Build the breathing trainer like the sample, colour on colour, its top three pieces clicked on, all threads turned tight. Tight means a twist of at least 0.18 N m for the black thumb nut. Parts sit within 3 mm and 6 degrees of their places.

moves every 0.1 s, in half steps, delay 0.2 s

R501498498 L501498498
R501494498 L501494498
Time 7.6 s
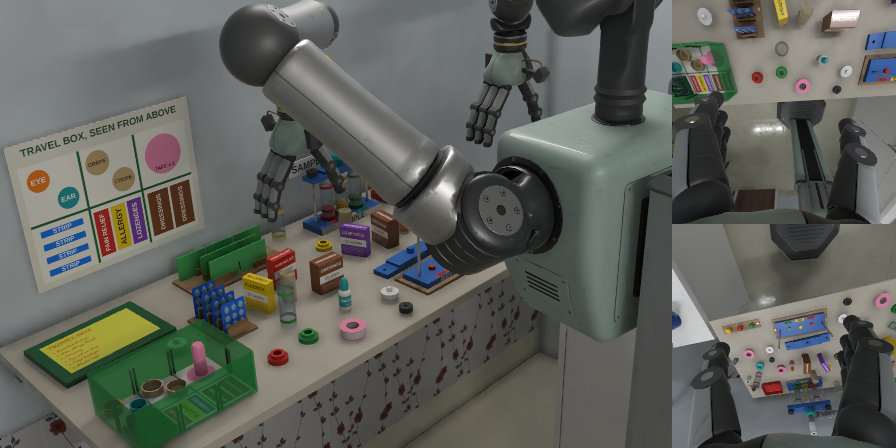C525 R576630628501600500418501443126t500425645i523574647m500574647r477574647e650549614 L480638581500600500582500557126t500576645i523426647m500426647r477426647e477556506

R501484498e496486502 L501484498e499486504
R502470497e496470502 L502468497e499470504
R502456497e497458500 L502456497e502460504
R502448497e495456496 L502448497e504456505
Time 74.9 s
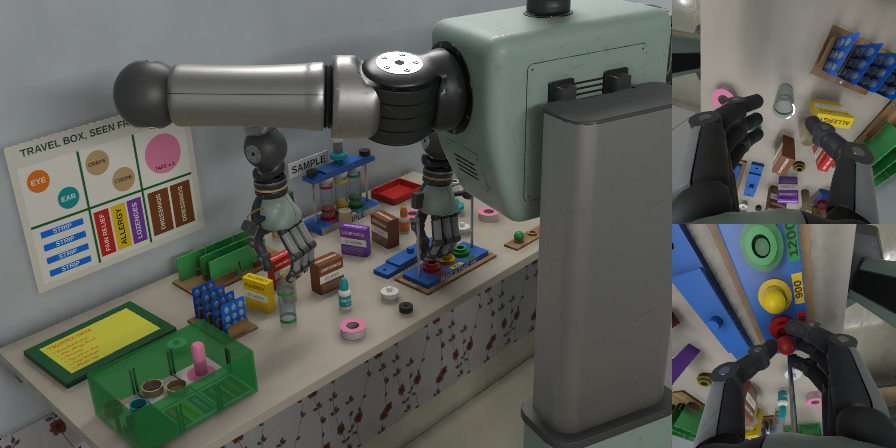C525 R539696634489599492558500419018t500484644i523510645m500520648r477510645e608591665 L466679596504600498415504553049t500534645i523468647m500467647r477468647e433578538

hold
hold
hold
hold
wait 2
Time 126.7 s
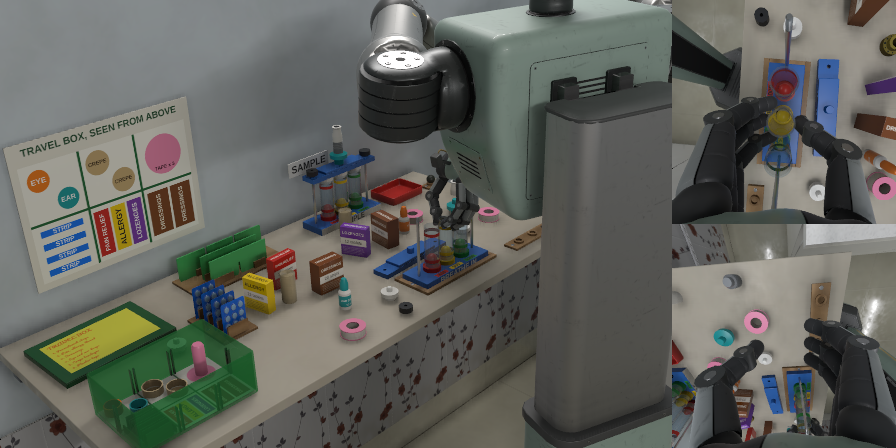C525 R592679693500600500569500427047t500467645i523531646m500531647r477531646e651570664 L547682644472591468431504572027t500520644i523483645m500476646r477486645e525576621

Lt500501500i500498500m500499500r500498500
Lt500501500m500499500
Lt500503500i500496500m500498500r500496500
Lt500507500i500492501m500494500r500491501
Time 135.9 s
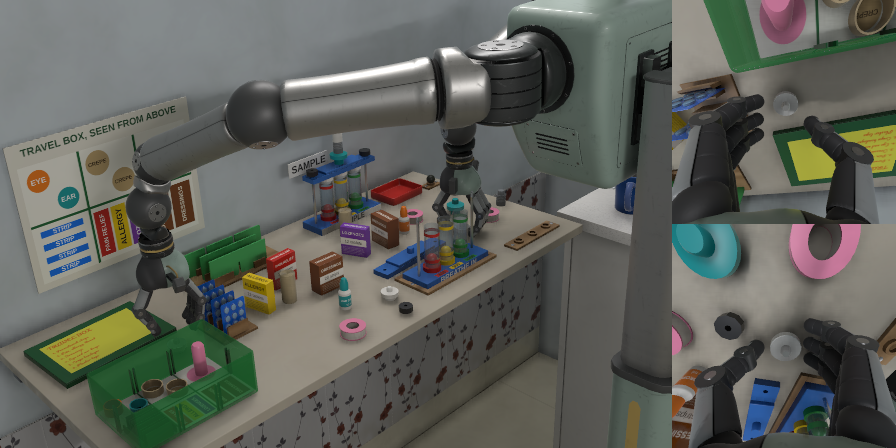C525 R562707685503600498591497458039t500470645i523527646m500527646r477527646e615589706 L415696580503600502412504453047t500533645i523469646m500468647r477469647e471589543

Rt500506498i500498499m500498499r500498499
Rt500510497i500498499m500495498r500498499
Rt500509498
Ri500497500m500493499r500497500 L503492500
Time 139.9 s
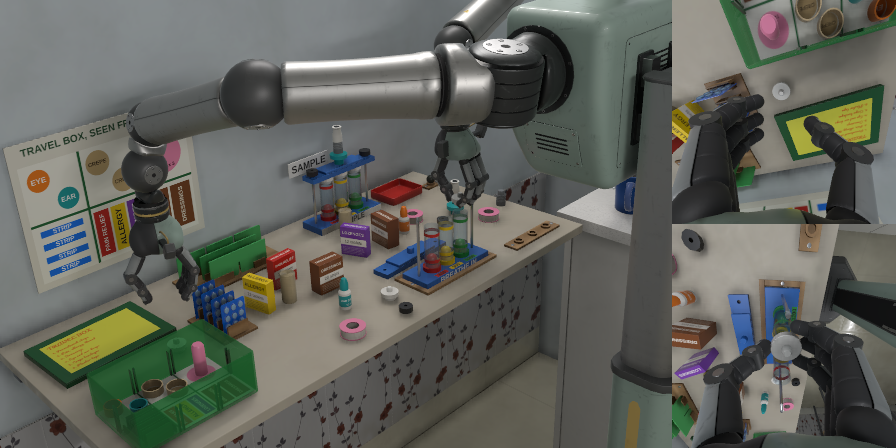C525 R556674651505600496577493437030t500477645i523516645m500526647r477516645e601569698 L415678578500600501408500461047t500533645i523469646m500468647r477469647e471580536

R503510500
R504510501t500507498m500488497
R504510501m500489497
R503508500t500506498i500501500r500501500
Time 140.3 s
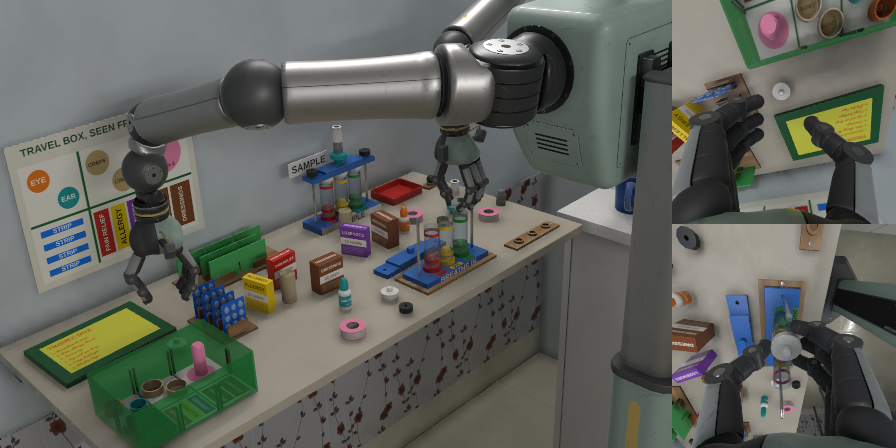C525 R556677651505600496577494437030t500478645i523516645m500526647r477516645e600571698 L415678578500600501408500461047t500533645i523469646m500468647r477469647e471580536

R503506500
R503506500t500505498
R503508500t500506498m500487496
R503508500t500508498i500499500r500499500
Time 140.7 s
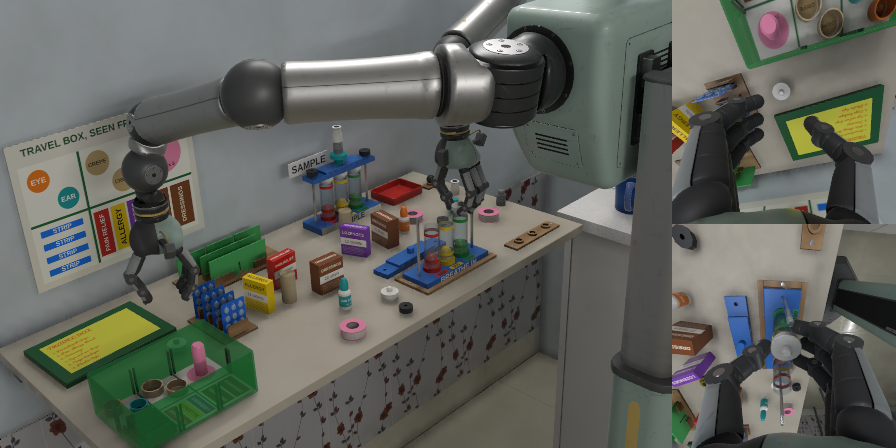C525 R556679651505600496577493437031t500477645i523517645m500526647r477517645e600572698 L415678578500600501408500461047t500533645i523469646m500468647r477469647e471580536

R503504500t500509498m500487497
R503502500
hold
hold
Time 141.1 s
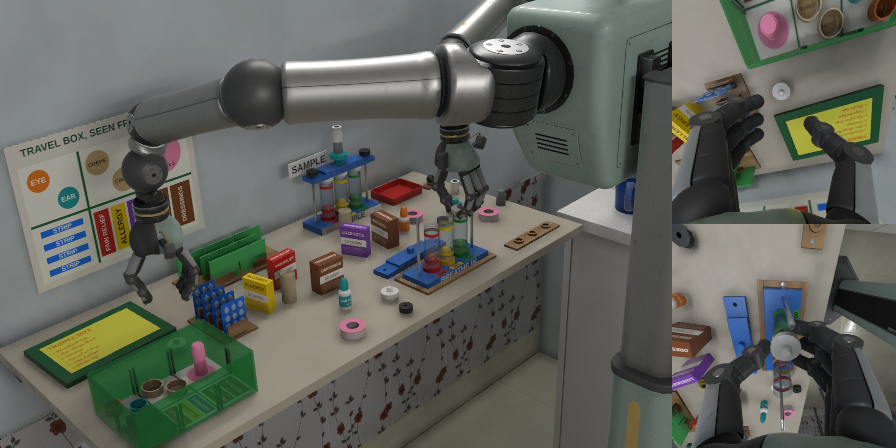C525 R556680651505600496577494437030t500477645i523516645m500526647r477516645e599573698 L415678578500600501408500461047t500533645i523469646m500468647r477469647e471580536

Rt500506498m500491498 L504520501498496499500
R506498499t500502499m500497499 L506544502500492497500
Rt500499500m500501500 L505558504502492497500
Ri500501500r500501500 L503560502502492497500
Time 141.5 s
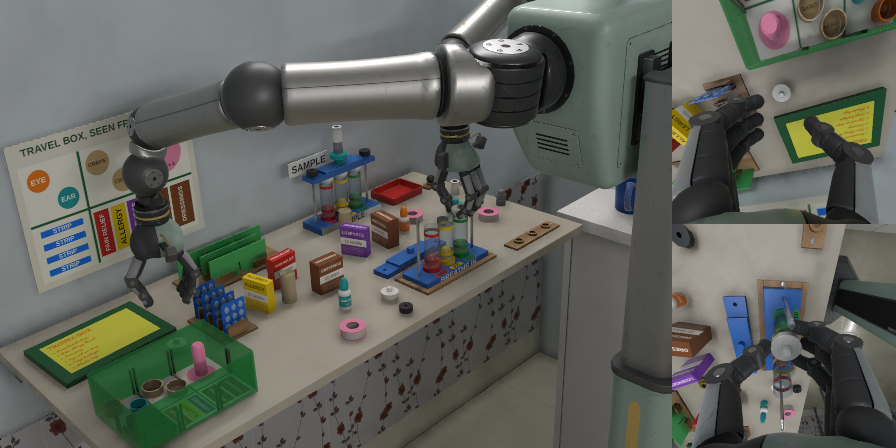C525 R556680651505600496577494437031t500477645i523516645m500526647r477516645e599573698 L415684578501600500409501458047t500533645i523469646m500468647r477469647e471583538

Rt500499500i500502500r500502500 L504552501501494498500
Rt500499500m500501500 L504536501503496500500
R503498500t500496500i500504500m500503500r500504500 L504516501
Rt500492500i500509501m500506500r500509501 L504502501500498500500
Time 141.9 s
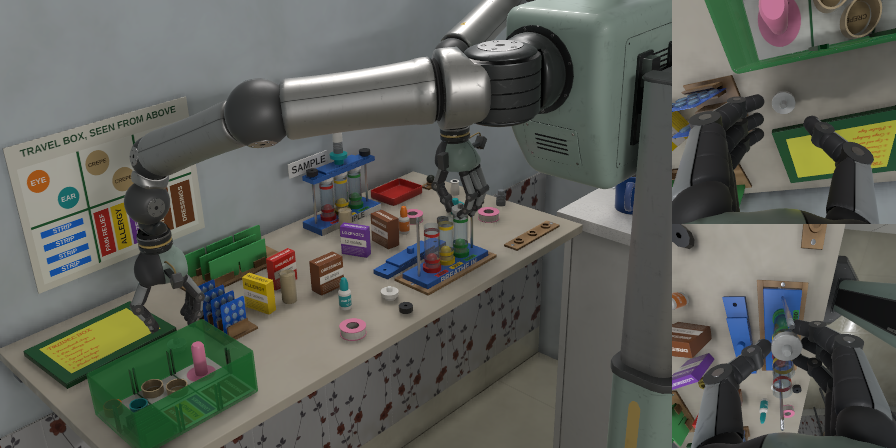C525 R556680651505600496577494437034t500476645i523517645m500528647r477517645e600573698 L415695579503600502411503454047t500533645i523469646m500468647r477469647e471589542

Rt500491500i500512501m500507499r500512501
R503494500i500511501m500504499r500511501
R503476500m500501499
R503456502t500499500m500498500
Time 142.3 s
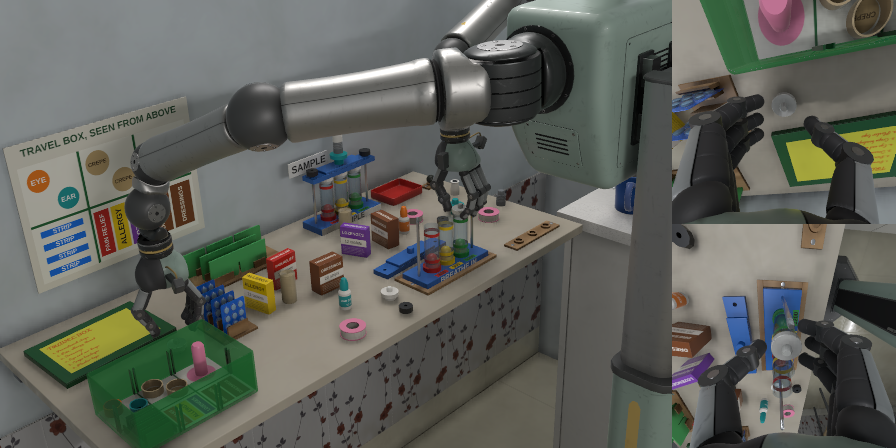C525 R556680651505600496577494437048t500468645i523528646m500534647r477528646e599573698 L415696579503600502412504453047t500533645i523469646m500468647r477469647e471590543

R505428511e522448504
R507410527502500501500e535434503
R508432560
R510468591502500501500
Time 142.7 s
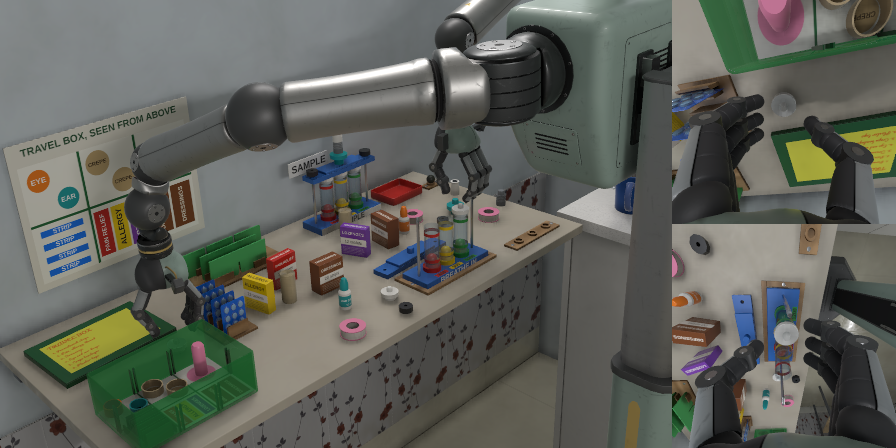C525 R556665654504600497577494437047t500467645i523531646m500532647r477531647e605562699 L415696579503600502412504453047t500533645i523469646m500468647r477469647e471590543

R510504606500500503500
R510526609500500503500
R508536607503500502500
R509536603503500502500
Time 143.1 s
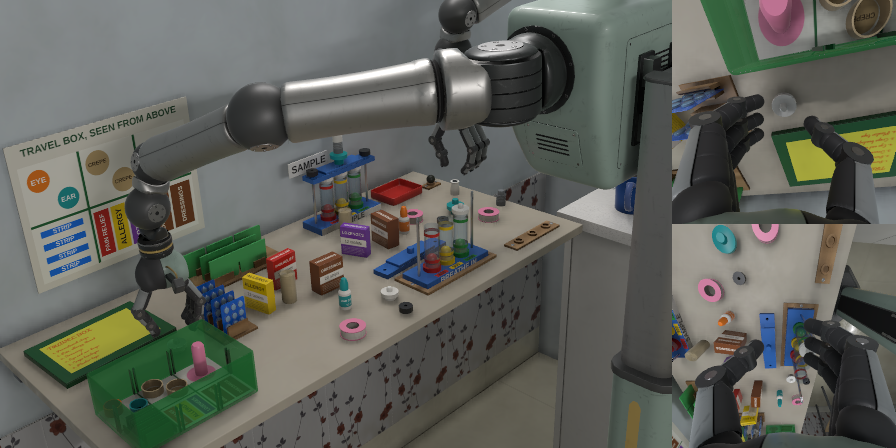C525 R558664676503600497577496437047t500467645i523531646m500532647r477531647e618562704 L415696579503600502412503453047t500533645i523469646m500468647r477469647e471590543

R509536603503500502500e522518511
R509536600504500505500e519516509
R509534596
R509530586
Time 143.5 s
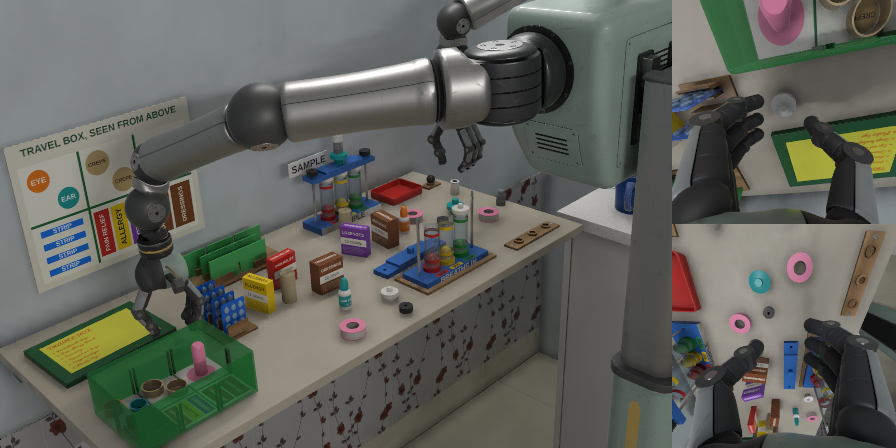C525 R559673699501600499578498437047t500467645i523531646m500532647r477531647e624566707 L415696579503600502412504453047t500533645i523469646m500468647r477469647e471590543

R508522567503500502500
R506516546
R504506522
R504500505
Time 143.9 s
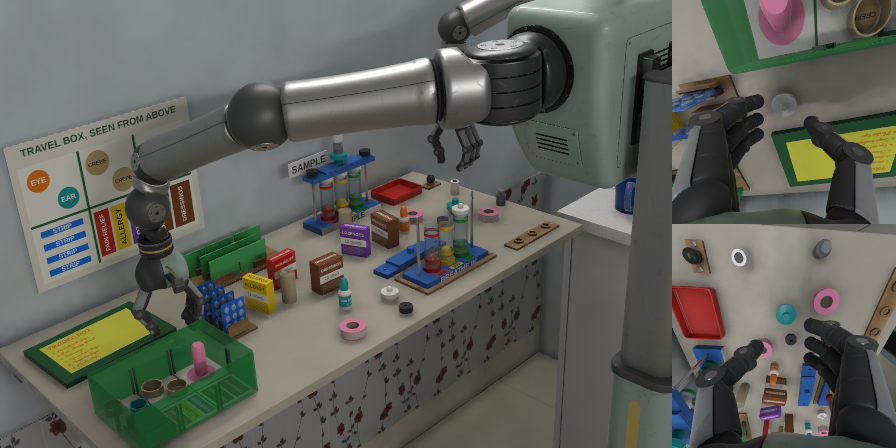C525 R560678714500600500578500437047t500467645i523531646m500532647r477531647e626569708 L415696579503600502412504453047t500533645i523469646m500468647r477469647e471590543

hold
hold
hold
hold
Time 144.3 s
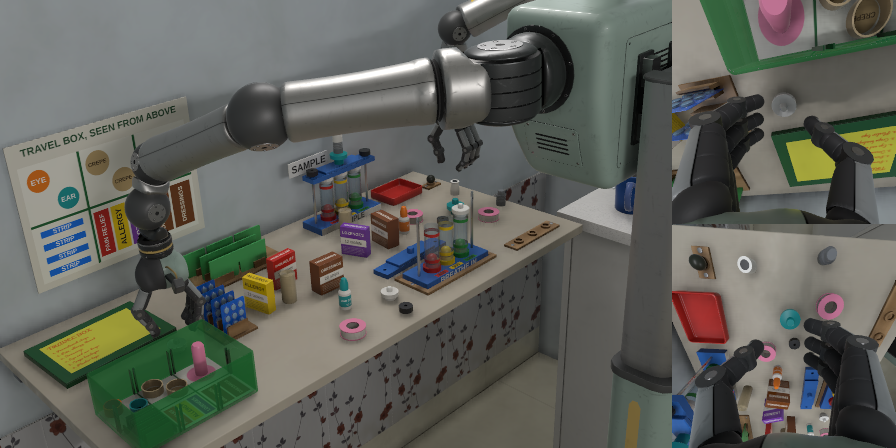C525 R561678715500600500578500437047t500467645i523531646m500532647r477531647e626570708 L415696579503600502412504453047t500533645i523469646m500468647r477469647e471590543

L505504496
L506510495
L506518495
L505526496
L503530500
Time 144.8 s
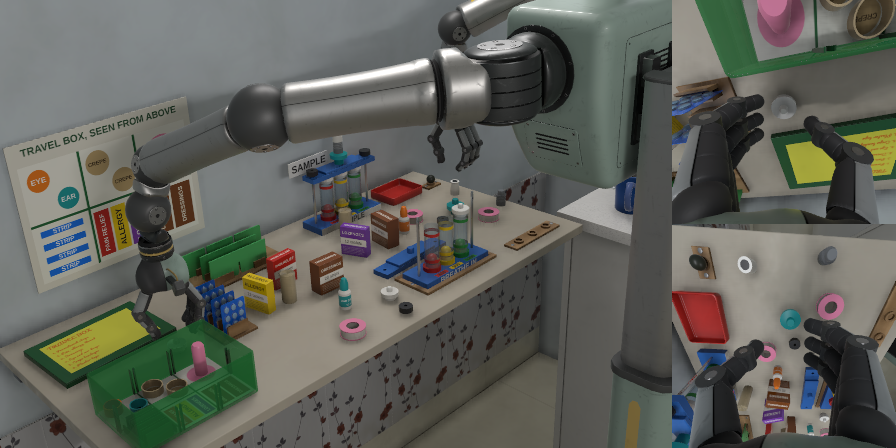C525 R560678715500600500578500437047t500467645i523531646m500532647r477531647e626570708 L415698578503600502412504453047t500533645i523469646m500468647r477469647e471591543

L503526500
L503518500
L504512501
L506506499
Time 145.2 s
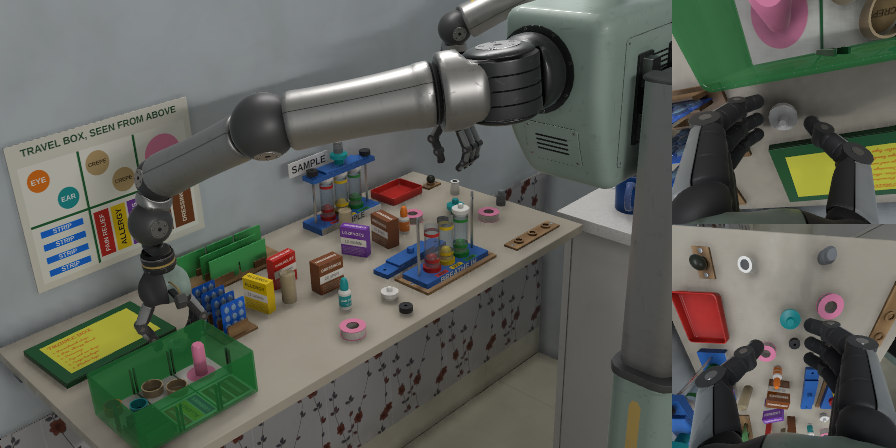C525 R560678715500600500578500437047t500467645i523531646m500532647r477531647e626570708 L415705578503600502412504453047t500533645i523469646m500468647r477469647e472596545

L504500498
hold
hold
Lt500499500i500501500m500502500r500502500
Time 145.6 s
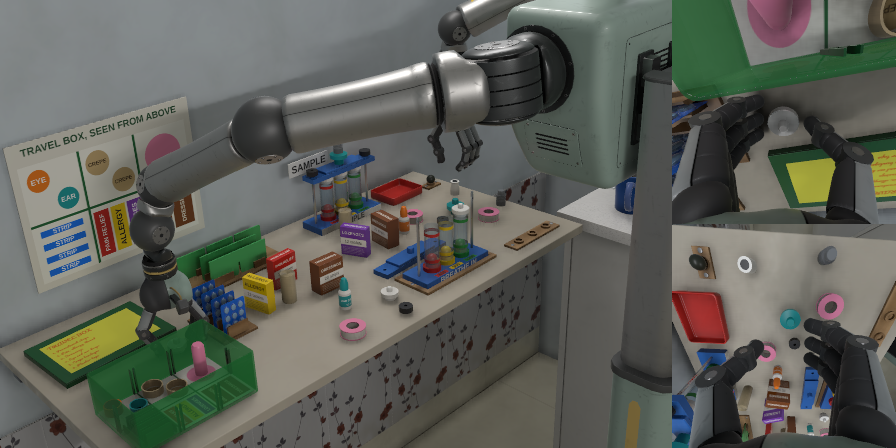C525 R560678715500600500578500437047t500467645i523531646m500532647r477531647e626570708 L415706578503600502412504453047t500533645i523469646m500468647r477469647e472596546

Lt500495500i500504500m500505500r500505500
Lt500492500i500508500m500508500r500509500
Li500506501r500503500
Lt500497499i500501500m500502499r500502499
Lt500499500i500500501m500501500r500502500
Lt500501500i500503500r500505500
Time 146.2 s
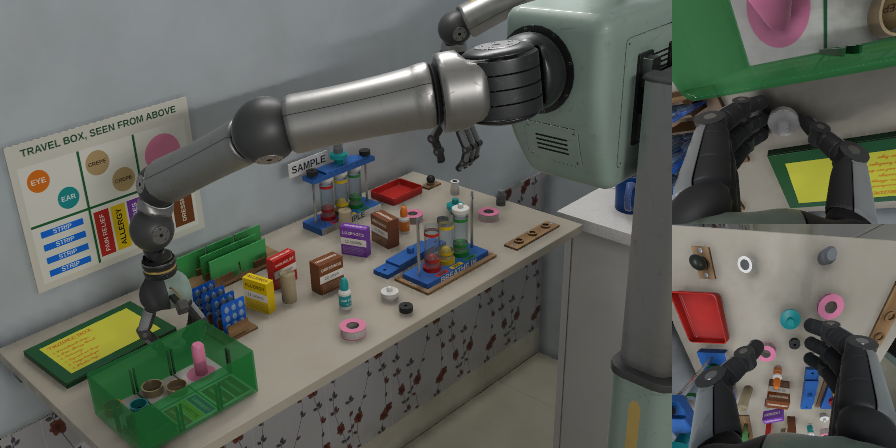C525 R560678715500600500578500437047t500467645i523531646m500532647r477531647e626570708 L415706578503600502412504453034t500527645i523475647m500475647r477475647e472596546

Li500505500m500499500
Lt500499500i500501500m500501500r500500499
Lt500494499i500502499m500503499r500501499
Lt500490498i500503499m500506499r500503499
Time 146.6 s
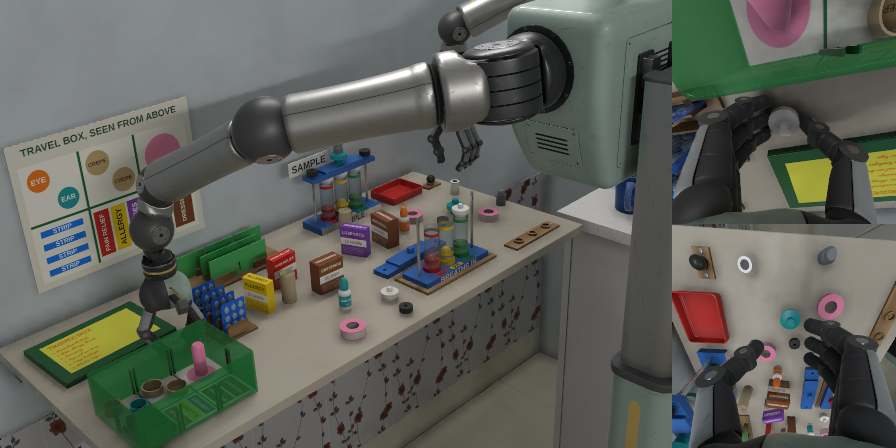C525 R560678715500600500578500437047t500467645i523531646m500532647r477531647e626570708 L415706578503600502412504453035t500527645i523478647m500474646r477478646e472596546

Lt500489497i500504498r500504499
Li500504499m500508498r500504499
Lt500492498m500510498r500503500
L506492499i500502500
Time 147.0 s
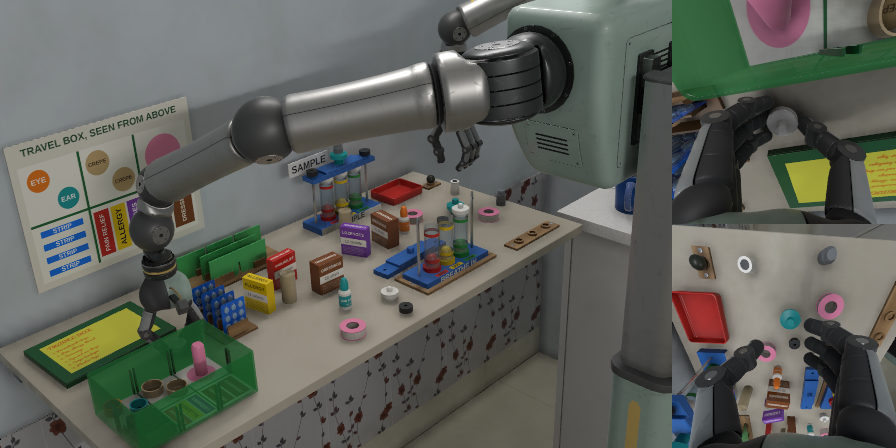C525 R560678715500600500578500437047t500467645i523531646m500532647r477531647e626570708 L415706578503600502412504453031t500522644i523481645m500474647r477481645e472596546

L507472500
L512446504500504500500i500502500m500512497r500502500e498460486
L533418516500510500500t500493498
L557402527500514500500
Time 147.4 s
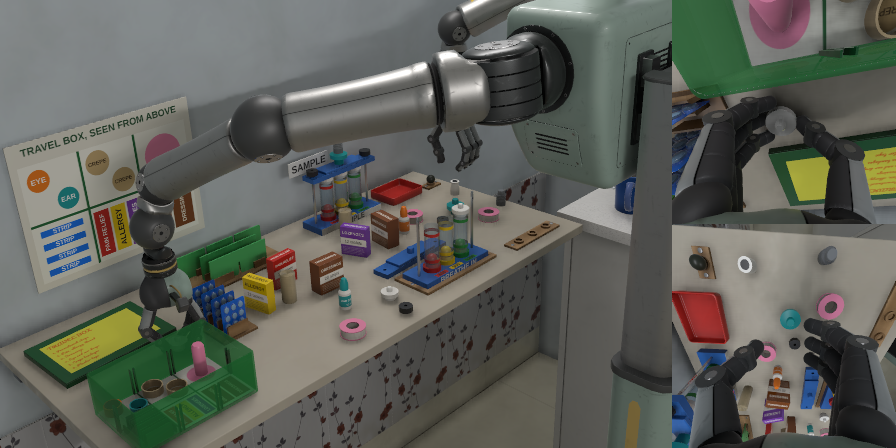C525 R560678715500600500578500437047t500467645i523531646m500532647r477531647e626570708 L416700579503600502411503454031t500522644i523483645m500473647r477483645e471592543

L581414539500522500500
L599440547500528500500
L609458554498530499500
L612470554498530499500
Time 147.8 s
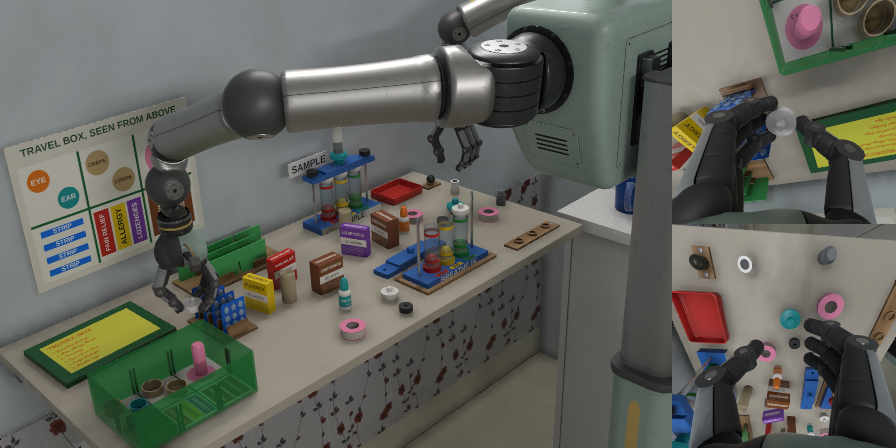C525 R561678715500600500578500437047t500467645i523531646m500532647r477531647e626570708 L429684585502600502406503466030t500522644i523484645m500474647r477484645e472581531

L614474558501532498500e499482512
L615476556501532498500
L616474557500532497500
L613476555498532499500
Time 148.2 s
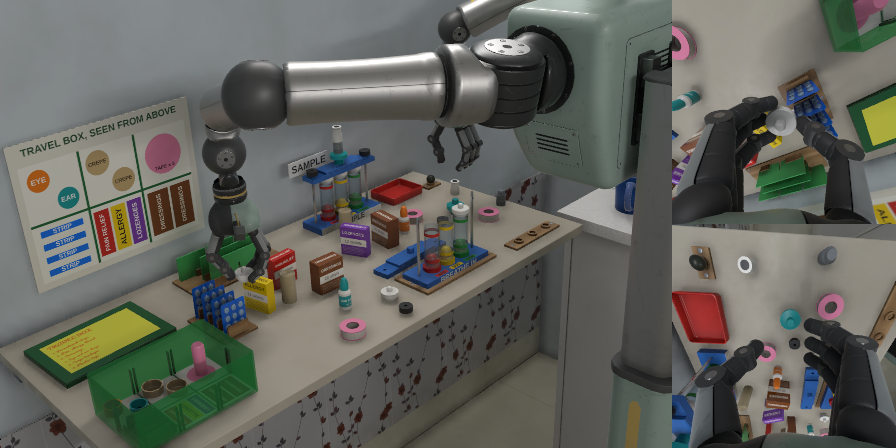C525 R560678715500600500578500437047t500467645i523531646m500532647r477531647e626570708 L457677599502600501400502493030t500522644i523484645m500474647r477484645e472577532

L615474556500532500500e496486556
L613474555501530498500e501478567
L612474554500530497500
L613476555500532497500e508474587
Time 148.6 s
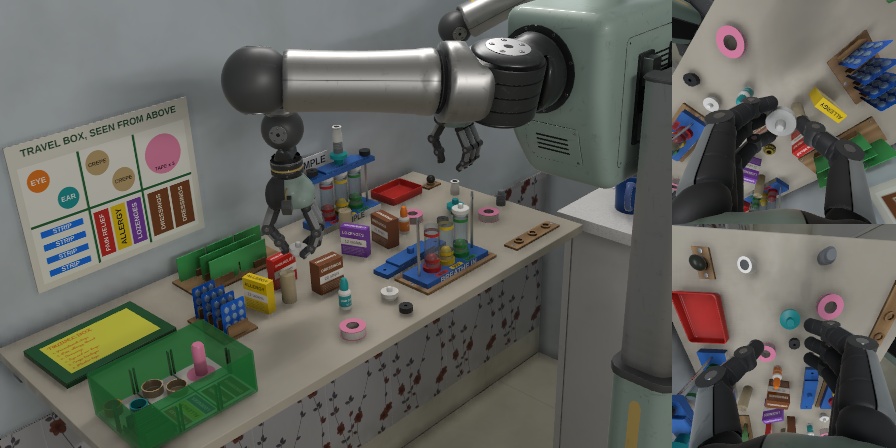C525 R561678715500600500578500437047t500467645i523531646m500532647r477531647e626570708 L478672609502600500401502514030t500522644i523484645m500474647r477484645e471573544

L613476555501532498500e517464596
L613474552500532500500e521470597
L614474554500532500500m500513497e529480603
L613476555501532498500e538482604
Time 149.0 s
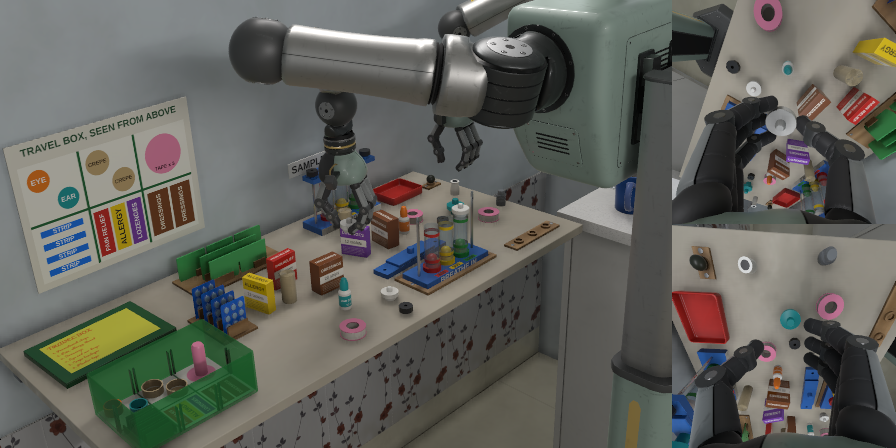C525 R561678715500600500578500437047t500467645i523531646m500532647r477531647e626570708 L503667622502600499407503537030t500522644i523484645m500474647r477484645e475567563

L612484554501532498500
L612492554501532498500
L605506549500530500500
L591514544500526500500
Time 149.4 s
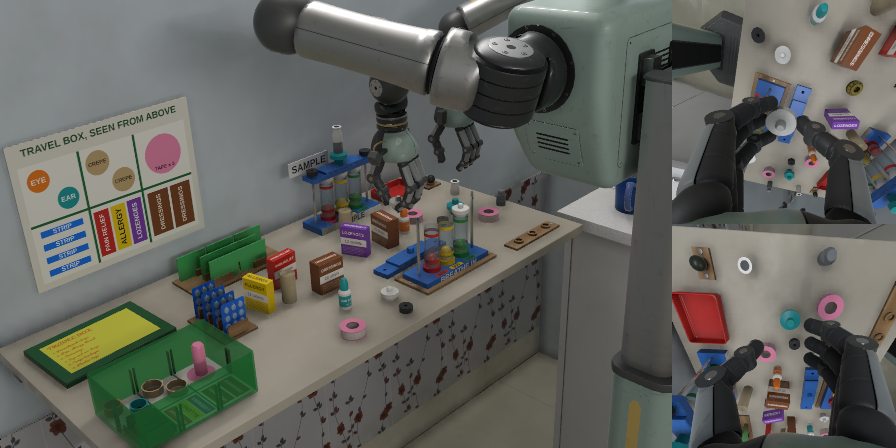C525 R561678715500600500578500437047t500467645i523531646m500532647r477531647e626570708 L528663634502600498419503559030t500522644i523484645m500474647r477484645e484564586

L569516531501518498500
L547512520501514498500e532506541
L524506508
hold
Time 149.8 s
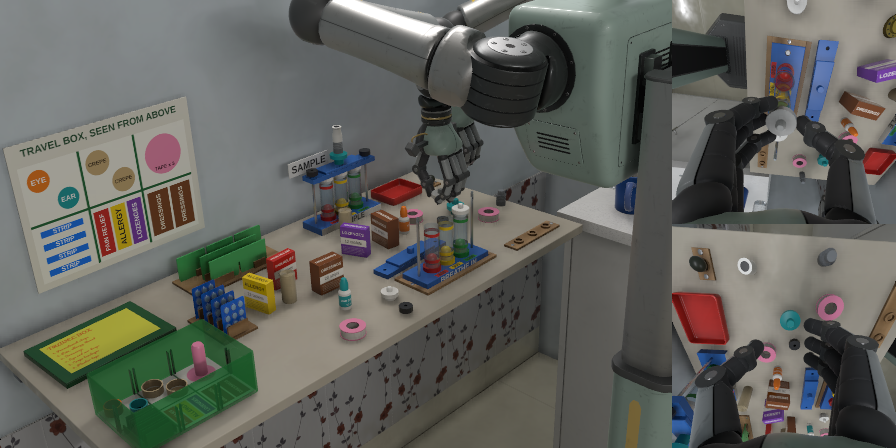C525 R561679716500600500578500437047t500467645i523531646m500532647r477531647e626570708 L546666643502600497431503572030t500522644i523484645m500474647r477484645e495566601

hold
hold
hold
hold
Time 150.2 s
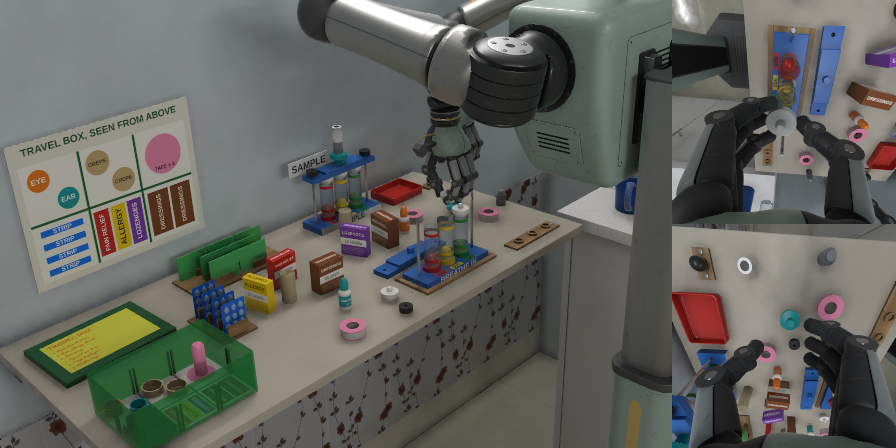C525 R561678715500600500578500437047t500467645i523531646m500532647r477531647e626570708 L548667644502600498432503573030t500522644i523484645m500474647r477484645e495566602

hold
hold
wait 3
L496500495
hold
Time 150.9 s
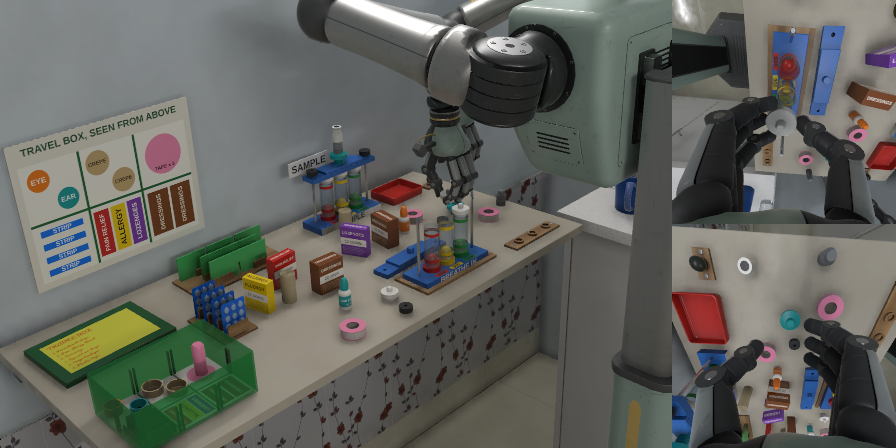C525 R561679715500600500578500437047t500467645i523531646m500532647r477531647e626570708 L548667644502600498432503573030t500522644i523484645m500474647r477484645e495566602

L499500494
hold
hold
L500500497
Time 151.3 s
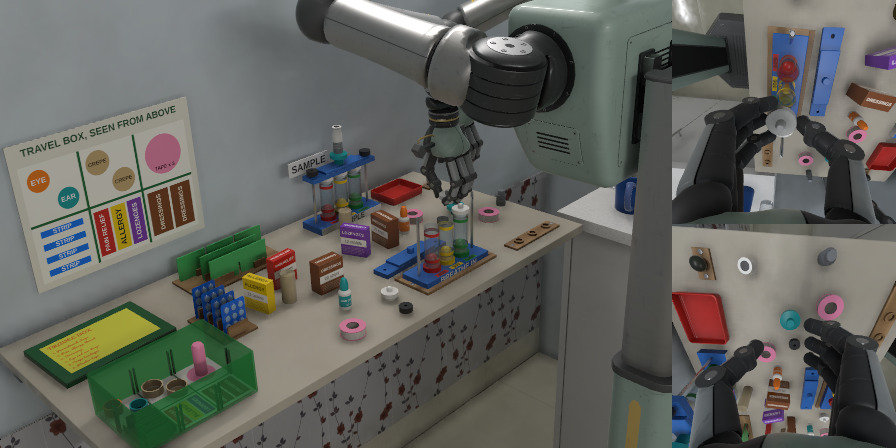C525 R561679715500600500578500437047t500467645i523531646m500532647r477531647e626570708 L547667643502600498432503573030t500522644i523484645m500474647r477484645e495566602

L495508496
L494514495
L495510496
L498502496
hold
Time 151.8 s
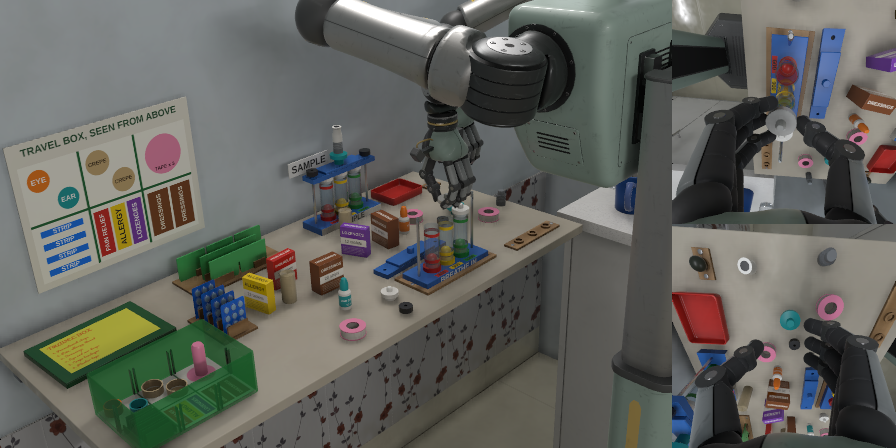C525 R561679715500600500578500437047t500467645i523531646m500532647r477531647e626570708 L546670643502600498432503573030t500522644i523484645m500474647r477484645e494568601

Lt500493499i500501500m500514496
hold
hold
hold
hold
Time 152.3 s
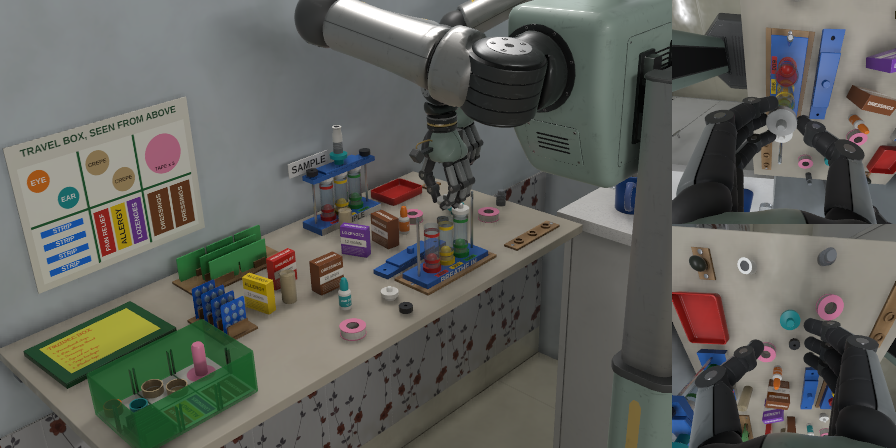C525 R561679715500600500578500437047t500467645i523531646m500532647r477531647e626570708 L546669643502600498432503573030t500523645i523485645m500475647r477484645e494568601

Lm500511497
Lt500493498
Lt500494498i500499500
L500502497m500510497
L500506497m500510498
L500508497m500512497
L500508497t500493498
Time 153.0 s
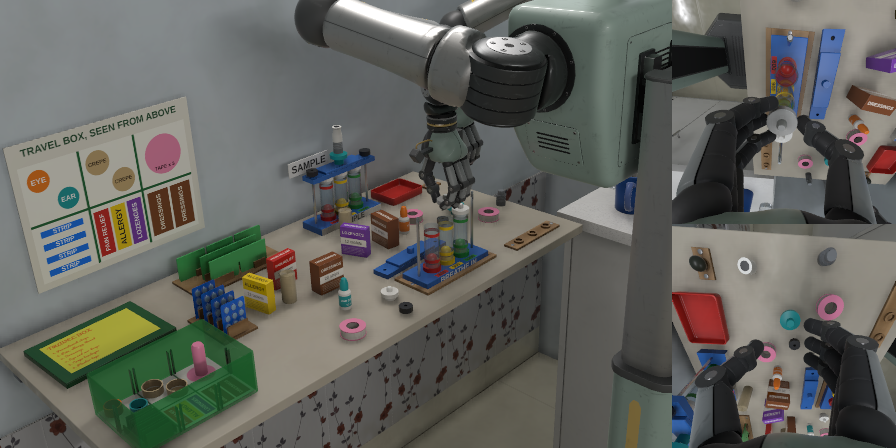C525 R561679715500600500578500437047t500467645i523531646m500532647r477531647e626570708 L546670643502600498432503573031t500523645i523484645m500475647r477484645e494568601

L501510498
L501510498
L501510496
L501510496
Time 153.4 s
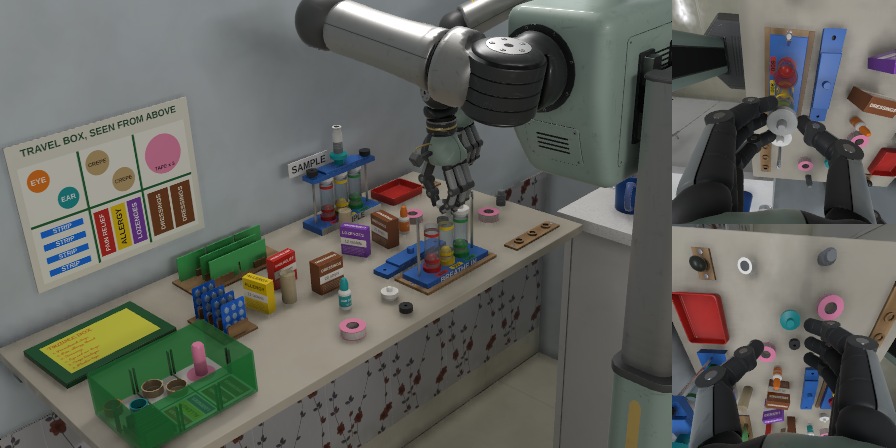C525 R561679715500600500578500437047t500467645i523531646m500532647r477531647e626570708 L546672643502600498432503573030t500523645i523484645m500475647r477484645e494570602

L500510497
L500510497
L501508496
L501506496
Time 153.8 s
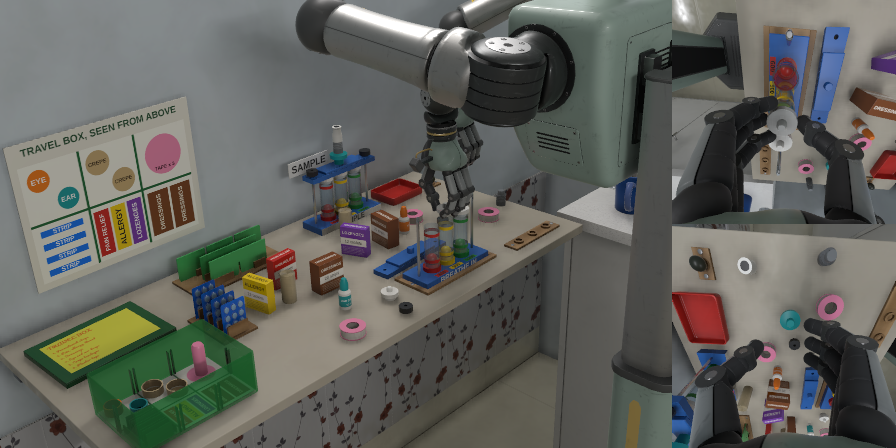C525 R561679715500600500578500437047t500467645i523531646m500532647r477531647e626570708 L546675643502600498432503573030t500523645i523484645m500475647r477484645e494572602

L500506497
L500506497
L500506497
L501506498
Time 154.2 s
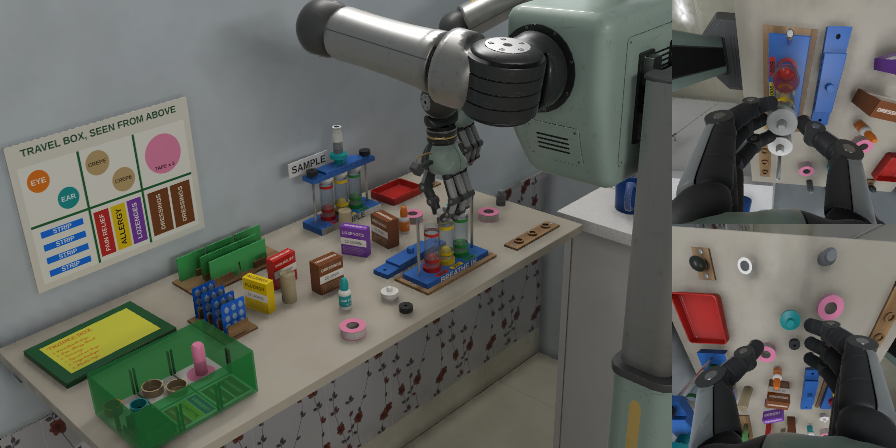C525 R561679715500600500578500437047t500467645i523531646m500532647r477531647e626570708 L546677643502600498432503573030t500523645i523484645m500475647r477484645e494573603

L501506498
L501506496
L501504496
hold
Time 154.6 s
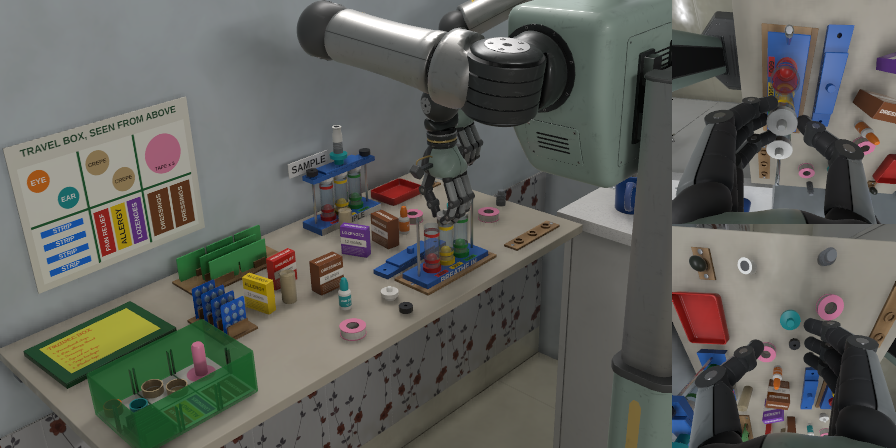C525 R561679715500600500578500437047t500467645i523531646m500532647r477531647e626570708 L546678643502600498432503573030t500523645i523484645m500475647r477484645e495574603

L500500497
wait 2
Lt500496499m500507498
L500498497t500499500m500501500
Lt500501500m500499500r500499500
Li500499500
Lt500501500i500498500m500499500r500498500
Lt500502500i500497500r500498500
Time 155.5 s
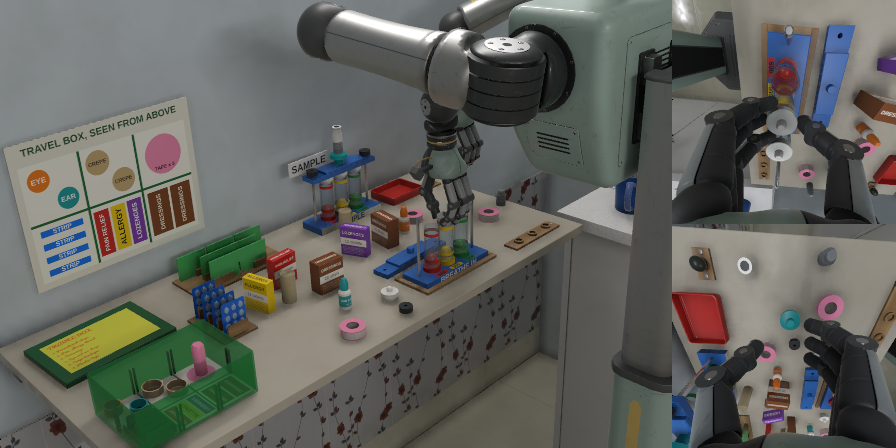C525 R561679715500600500578500437047t500467645i523531646m500532647r477531647e626570708 L546679643502600498432503573034t500524645i523484645m500473647r477484645e494574603

Lt500505500i500495500m500496500r500495500
Lt500508500i500489501m500493500r500488501
L501496496t500508499i500488501r500488501
L501492496m500497499r500490501
L500476497t500503500
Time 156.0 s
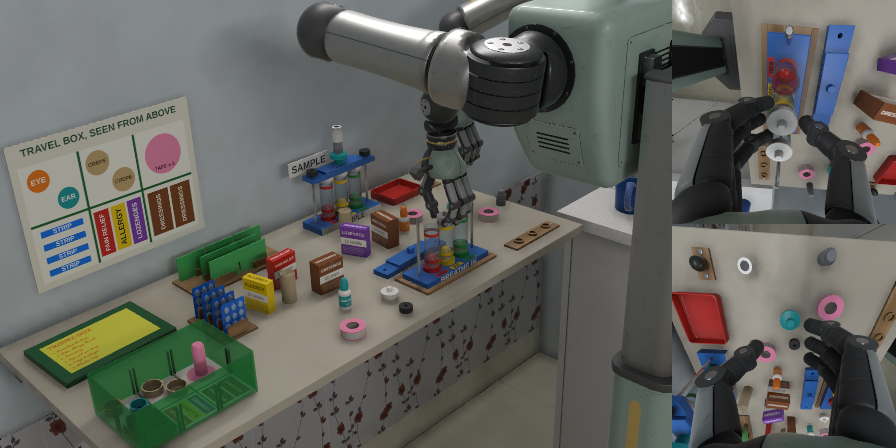C525 R561679715500600500578500437047t500467645i523531646m500532647r477531647e626570708 L546679643502600498432503573045t500530645i523474646m500467647r477474646e494574603

L496458495500498500500t500501500m500502499
L481438481500486500500i500498500m500502500
L463428463500472500500e465452443
L440442444500458500500e452460420
